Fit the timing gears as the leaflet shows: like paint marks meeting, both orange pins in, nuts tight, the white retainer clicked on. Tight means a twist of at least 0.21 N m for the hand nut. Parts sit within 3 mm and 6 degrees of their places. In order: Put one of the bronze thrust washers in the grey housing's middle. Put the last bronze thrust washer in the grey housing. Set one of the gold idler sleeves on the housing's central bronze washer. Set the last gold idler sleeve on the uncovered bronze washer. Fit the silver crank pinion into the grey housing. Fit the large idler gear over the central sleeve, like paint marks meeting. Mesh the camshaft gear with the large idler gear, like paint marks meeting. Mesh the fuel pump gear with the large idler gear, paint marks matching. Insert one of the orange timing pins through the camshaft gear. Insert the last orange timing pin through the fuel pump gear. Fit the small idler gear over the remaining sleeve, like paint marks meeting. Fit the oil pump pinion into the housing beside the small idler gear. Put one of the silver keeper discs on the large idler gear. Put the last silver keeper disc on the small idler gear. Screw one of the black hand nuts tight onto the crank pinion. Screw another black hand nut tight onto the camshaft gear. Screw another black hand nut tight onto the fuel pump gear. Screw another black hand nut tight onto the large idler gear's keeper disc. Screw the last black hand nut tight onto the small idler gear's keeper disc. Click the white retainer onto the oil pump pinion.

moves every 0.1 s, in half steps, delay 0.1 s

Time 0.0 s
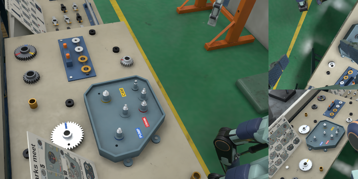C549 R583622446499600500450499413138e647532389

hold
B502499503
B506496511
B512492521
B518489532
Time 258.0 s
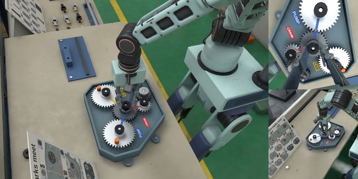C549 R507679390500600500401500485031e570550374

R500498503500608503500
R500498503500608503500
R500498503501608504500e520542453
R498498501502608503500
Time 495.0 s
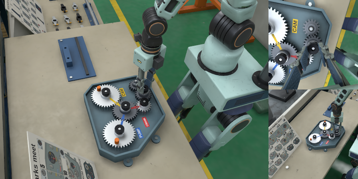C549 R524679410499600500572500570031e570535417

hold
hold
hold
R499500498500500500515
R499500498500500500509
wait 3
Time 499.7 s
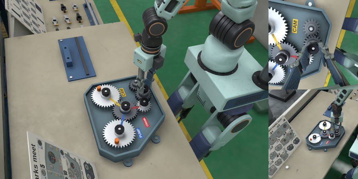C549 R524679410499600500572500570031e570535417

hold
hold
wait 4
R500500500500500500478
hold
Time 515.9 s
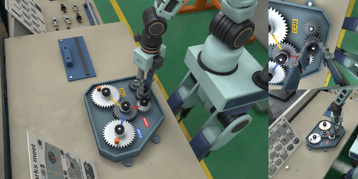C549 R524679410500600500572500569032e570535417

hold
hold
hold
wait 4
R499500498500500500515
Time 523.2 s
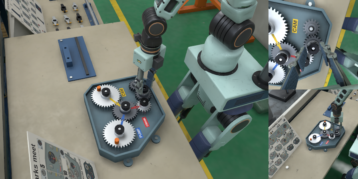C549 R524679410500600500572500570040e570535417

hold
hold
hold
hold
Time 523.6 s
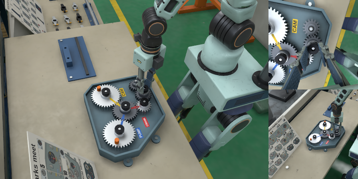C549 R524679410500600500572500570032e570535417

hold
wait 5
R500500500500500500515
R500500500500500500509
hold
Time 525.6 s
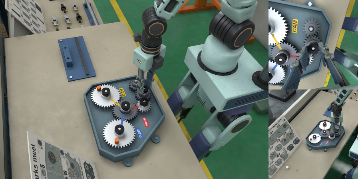C549 R524679410500600500572500570031e570535417

hold
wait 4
R500500500498500501514
R500500500498500501509
R499500498500500500500
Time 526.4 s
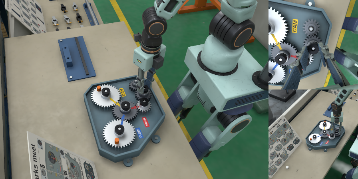C549 R524679410499600500572501570034e570535417

hold
R500500500
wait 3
R500500500500500500478
hold
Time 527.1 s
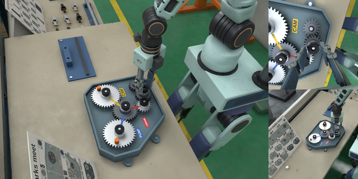C549 R524679410500600500572500570040e570535417

hold
hold
hold
hold
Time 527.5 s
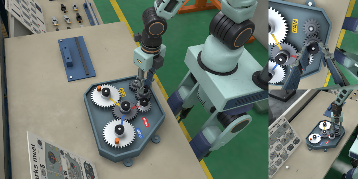C549 R524679410500600500572500570032e570535417

hold
hold
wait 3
R500500500500500500515
R500500500500500500509
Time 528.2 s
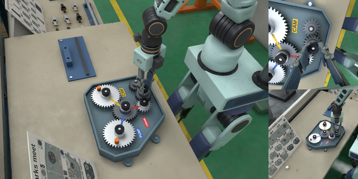C549 R524679410500600500572500570031e570535417

hold
R500500500
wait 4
R500500500500500500478
hold
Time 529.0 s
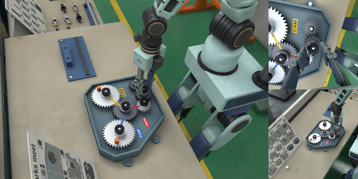C549 R524679410500600500572500570040e570535417

hold
hold
hold
hold
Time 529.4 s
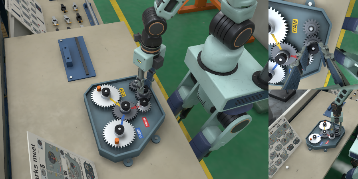C549 R524679410500600500572500570031e570535417

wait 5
R500500500500500500514
R500500500500500500509
hold
R500500500
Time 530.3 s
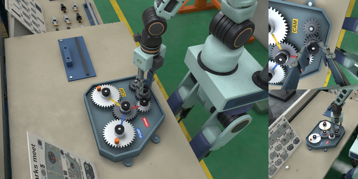C549 R524679410500600500572500570041e570535417

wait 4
R500500500500500500478
hold
hold
hold
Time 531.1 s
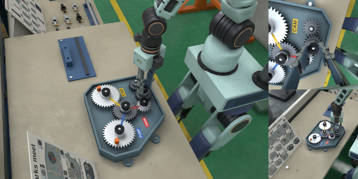C549 R524679410500600500572500570032e570535417

hold
hold
hold
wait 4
R500500500500500500514
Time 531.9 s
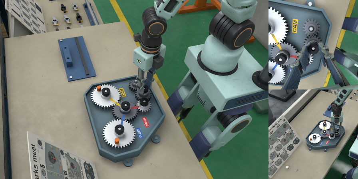C549 R524679410500600500572500570031e570535417

R500500500500500500509
hold
hold
hold
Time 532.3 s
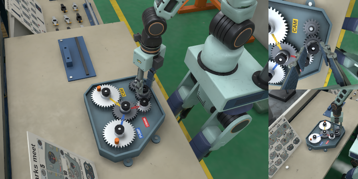C549 R524679410500600500572500570040e570535417

hold
hold
hold
R500500500500500500478
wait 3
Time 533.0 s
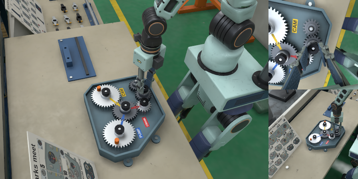C549 R524679410500600500572500570032e570535417

hold
hold
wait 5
R499500498500502500514
R499500498500502500509
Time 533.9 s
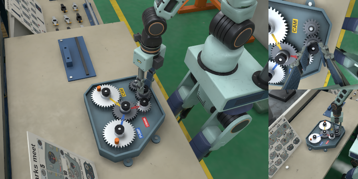C549 R524679410500600500571500570031e570535417

hold
hold
hold
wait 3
R501500502500500500478
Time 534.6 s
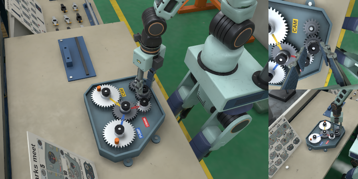C549 R524679410500600500572500569040e570535417

hold
R500500500
hold
hold
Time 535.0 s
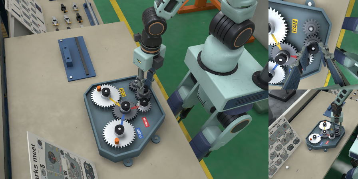C549 R524679410500600500572500569032e570535417

hold
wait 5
R500500500500500500515
R500500500500500500509
hold
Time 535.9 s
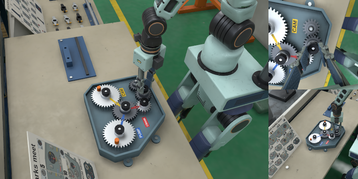C549 R524679410500600500572500569031e570535417

hold
R500500500
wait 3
R500500500500500500478
hold
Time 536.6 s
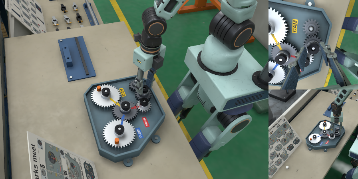C549 R524679410500600500572500569040e570535417

hold
hold
hold
hold
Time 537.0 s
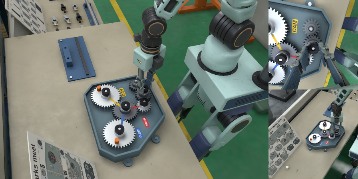C549 R524679410500600500572500569031e570535417

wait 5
R500500500500500500514
R500500500500500500509
hold
hold
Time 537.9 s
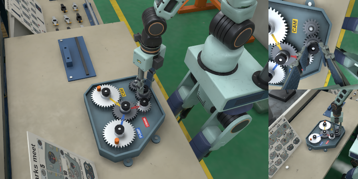C549 R524679410500600500572500569037e570535417

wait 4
R500500500500500500478
hold
hold
hold
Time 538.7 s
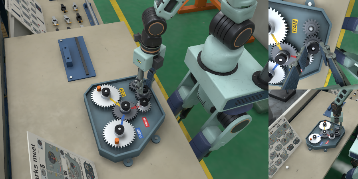C549 R524679410500600500572500569033e570535417

hold
hold
hold
hold
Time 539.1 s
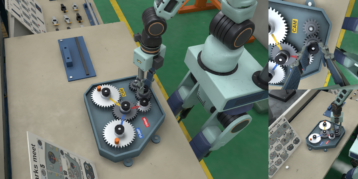C549 R524679410500600500572500569031e570535417

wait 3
R500500500498500501515
R500500500498500501509
hold
hold
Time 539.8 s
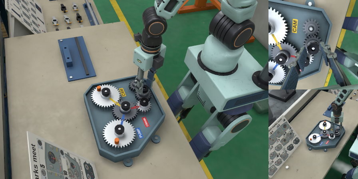C549 R524679410499600500572501569040e570535417

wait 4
R500500500500500500478
hold
hold
hold
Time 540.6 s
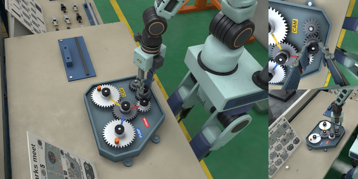C549 R524679410499600500572501569032e570535417

hold
hold
hold
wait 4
R499500498500500500515
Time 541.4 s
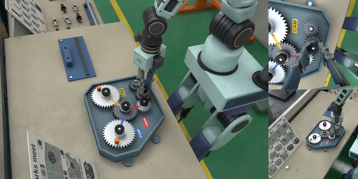C549 R524679410499600500572501569031e570535417

R499500498500500500509
R500500500
hold
hold
hold
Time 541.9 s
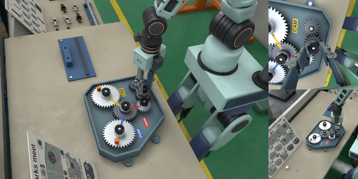C549 R524679410499600500572501569040e570535417

hold
hold
R500500500500500500478
hold
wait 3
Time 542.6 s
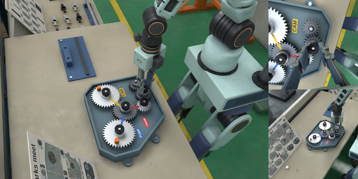C549 R524679410499600500572501569032e570535417

hold
hold
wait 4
R499500498500500500514
R499500498500500500509
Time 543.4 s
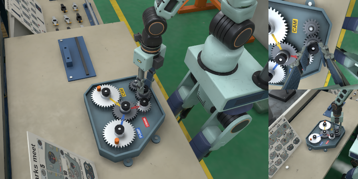C549 R524679410500600500572501570031e570535417

R500500500
hold
hold
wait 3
R500500500500500500478
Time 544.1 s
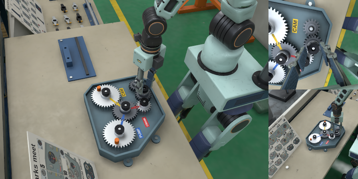C549 R524679410499600500572501570040e570535417

hold
hold
hold
hold
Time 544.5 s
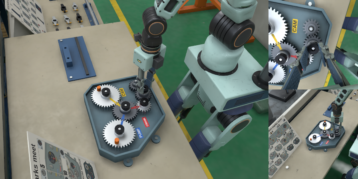C549 R524679410500600500572501570032e570535417

hold
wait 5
R499500498500500500514
R499500498500500500509
hold
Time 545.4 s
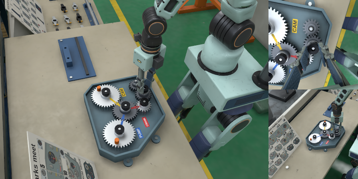C549 R524679410500600500572501570032e570535417

hold
R501500502
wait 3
R500500500500500500478
hold
